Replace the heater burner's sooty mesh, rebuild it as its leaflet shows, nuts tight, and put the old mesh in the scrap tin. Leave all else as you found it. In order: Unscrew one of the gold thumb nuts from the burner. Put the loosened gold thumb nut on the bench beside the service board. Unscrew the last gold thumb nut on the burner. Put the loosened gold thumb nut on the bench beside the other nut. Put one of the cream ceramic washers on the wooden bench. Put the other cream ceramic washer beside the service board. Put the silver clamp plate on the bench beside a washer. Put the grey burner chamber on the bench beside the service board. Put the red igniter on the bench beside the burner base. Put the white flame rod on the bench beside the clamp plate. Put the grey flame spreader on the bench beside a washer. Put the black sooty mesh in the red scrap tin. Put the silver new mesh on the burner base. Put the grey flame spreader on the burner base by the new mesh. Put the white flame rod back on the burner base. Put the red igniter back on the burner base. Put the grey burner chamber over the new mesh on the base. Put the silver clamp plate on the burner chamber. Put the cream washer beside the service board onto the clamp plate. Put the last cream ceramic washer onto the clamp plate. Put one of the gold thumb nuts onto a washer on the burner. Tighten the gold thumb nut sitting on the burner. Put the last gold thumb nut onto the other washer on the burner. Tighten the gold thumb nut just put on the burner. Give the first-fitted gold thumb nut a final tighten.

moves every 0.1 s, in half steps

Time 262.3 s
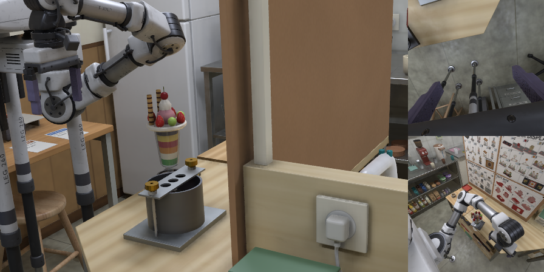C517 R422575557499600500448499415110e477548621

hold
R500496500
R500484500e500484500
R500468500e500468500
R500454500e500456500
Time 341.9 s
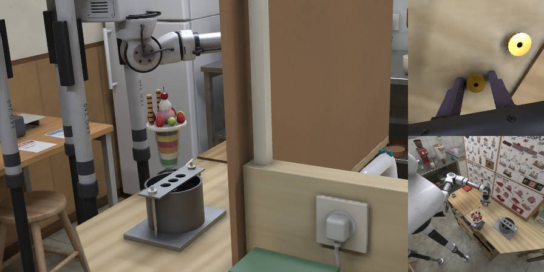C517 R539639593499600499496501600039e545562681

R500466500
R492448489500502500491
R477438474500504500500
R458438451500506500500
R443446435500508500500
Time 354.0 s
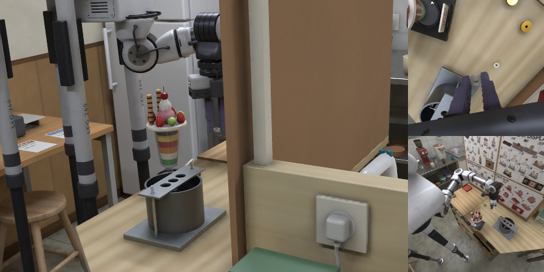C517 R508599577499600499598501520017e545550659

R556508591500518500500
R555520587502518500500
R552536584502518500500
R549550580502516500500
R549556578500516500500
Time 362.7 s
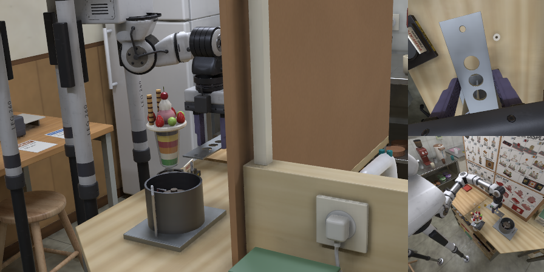C517 R505607568499600499586500449052e544556649

R539574556
R533584547
R525584536
R515580526
R509570515
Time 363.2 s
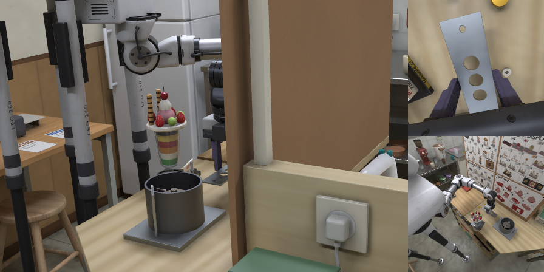C517 R513628579499600499586500449052e546567663

R503558506
R500546500
R500534500
R500520500
R500508500
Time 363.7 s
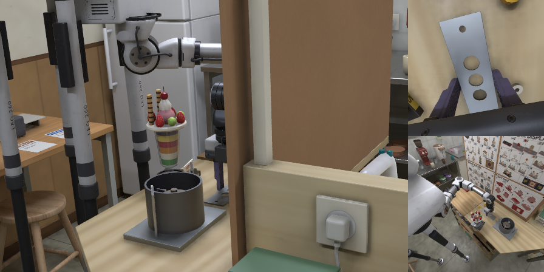C517 R514639580499600499586500449052e546572663

hold
hold
R500500500
R500500500500500500515
hold
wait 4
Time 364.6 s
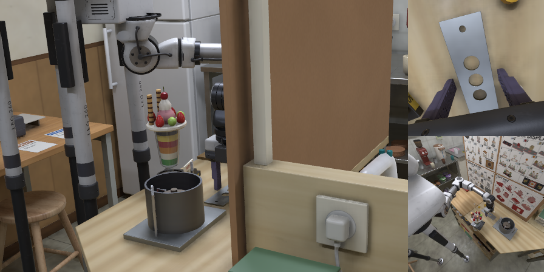C517 R513639580499600499586501449067e546572663

R500496500
R500480500
R498460498500502500460e500490498
R490442490500508500460e502480489
R478432480500514500460
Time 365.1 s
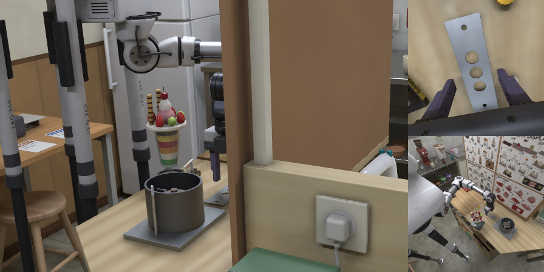C517 R513631579499600499585501447067e546569663

R461430466500524500500
R449428456500532500461
R442432452500536500500
R444432449500536500500
R444436449500536500500
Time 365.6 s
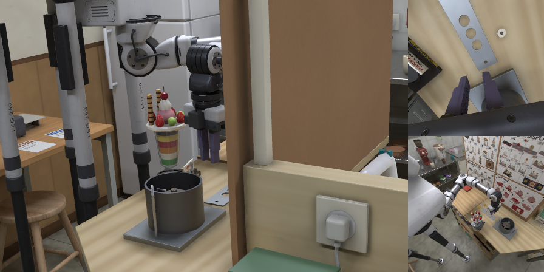C517 R500613568499600499568500426022e544560647

R444440449500536500500
R442450452500536500500
R442458452500536500500
R444468451500536500500
R447478453500536500500
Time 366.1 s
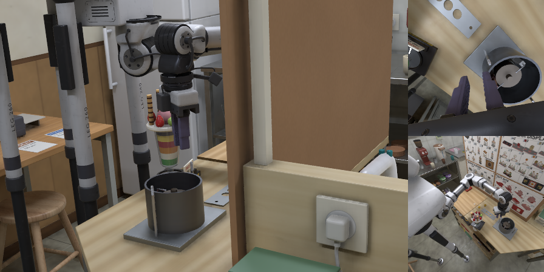C517 R485601555499600500540500408022e537553628

R456504461500528500500
R471532473500518500500
R485546486498510500500
R495542497
R500526500
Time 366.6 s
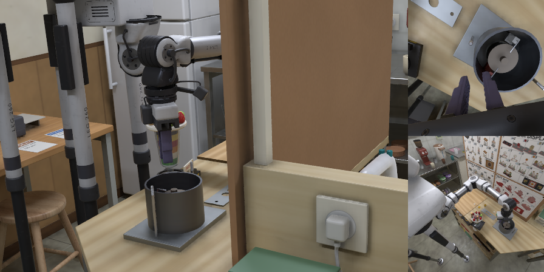C517 R479607549499600499525499403022e534557621

hold
hold
hold
R500518502
R500538502
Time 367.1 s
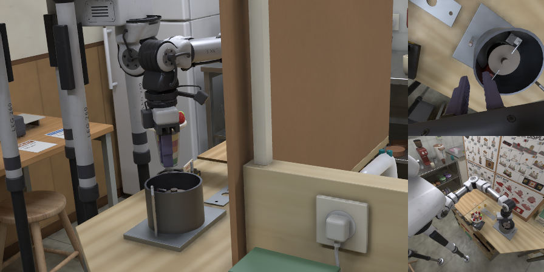C517 R479609549499600499525499403022e534558621

R498552502
R498552502
R500544500
R500532500
R500518500
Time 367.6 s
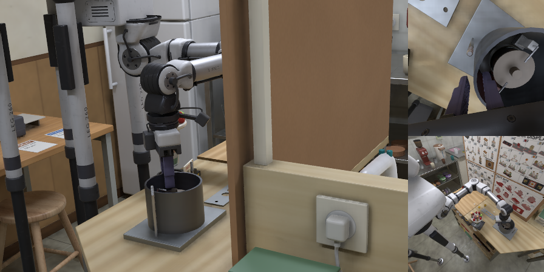C517 R479621550499600499526499403022e534563621

hold
hold
R500498500500500500478
hold
R500500500
hold
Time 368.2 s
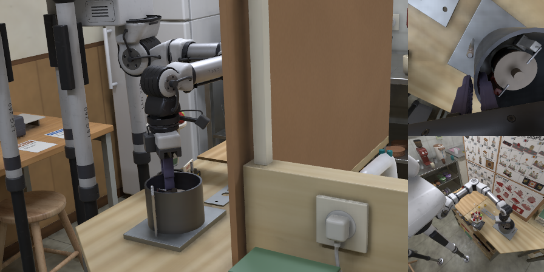C517 R479622550499600499526499403006e534564621

hold
hold
R500498500
R500482500
R500464500
R500452500
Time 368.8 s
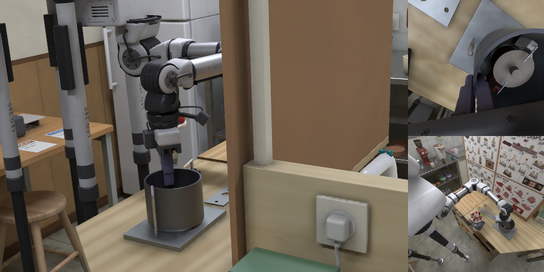C517 R479619550499600500525500403005e534562621

R500448500
R500448498
R500450498
R500452500
R500452500
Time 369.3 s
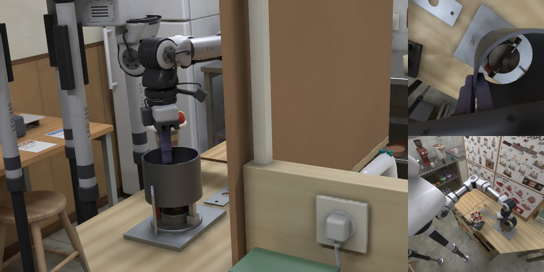C517 R478606550499600499525500403005e534555621

R500452500
R500452500
R502452500
R502450500
R508444509
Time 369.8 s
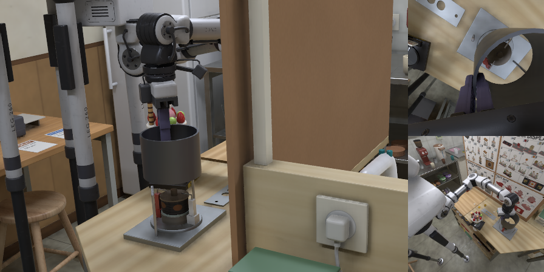C517 R479594550499600499525500403005e532549621

R517442523
R540466550e525468558
R557494575e537470591
R567512589e543490610
R568516591
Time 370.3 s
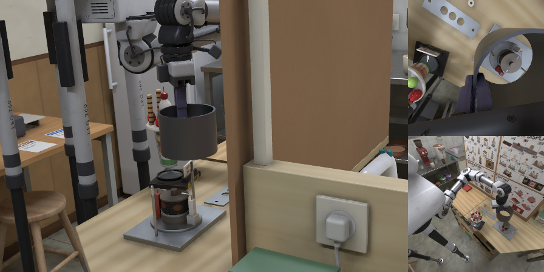C517 R489588564499600499525499403005e539543638

R569516589
R569516589
R567518589
R567520589
R567522587
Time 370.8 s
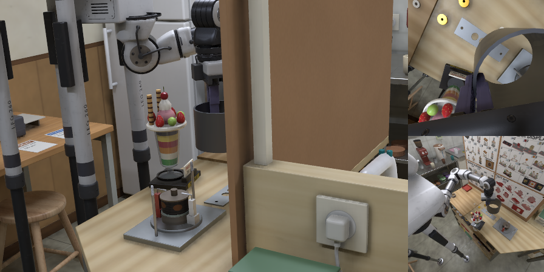C517 R507593587499600499525499403005e545550668

R567524587e486502621
R567524587e477498618
R567524589e472514613
R567524589500500500500e469532605
R567526589e462530601
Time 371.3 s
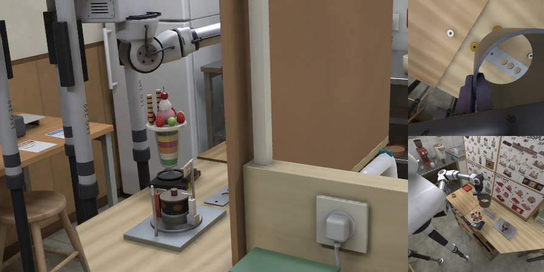C517 R524599610499600499525499403005e540554698

R565524588e457530597
R565524588
R567524587
R567526587
R565526588
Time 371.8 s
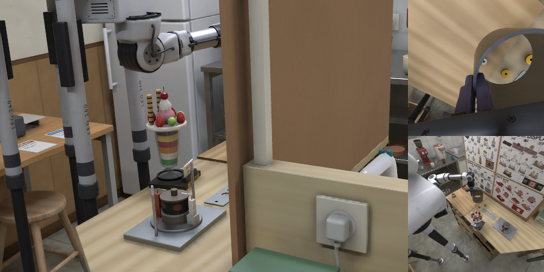C517 R542606633499600499525499403005e527562721

R565526586
R554534573502500500500
R541544556
R524550530
R508550511
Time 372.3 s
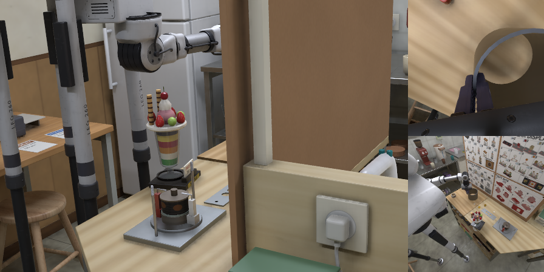C517 R554617650499600500525500403005e518568731

R500544500
R500532498
R500516500
Re500512498
hold
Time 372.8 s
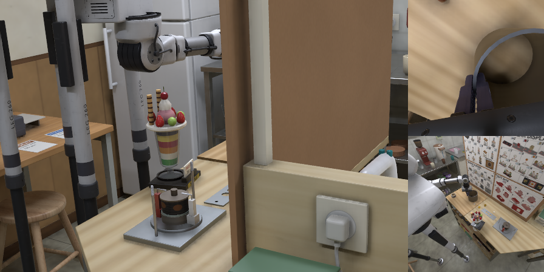C517 R554623650500600499525499403005e518572731

hold
R498506500500500502517
hold
hold
hold
hold
